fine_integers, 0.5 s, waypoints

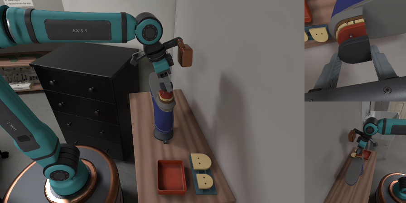R 551 4 293, 34 -1 -94, 3 100 0, 50. Camera 389 -580 672, 14 78 -61, 98 -17 0
55133,450,29293,413,27980,-92,4966

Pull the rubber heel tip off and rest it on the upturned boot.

55515,17328,26763,413,27985,-93,3965
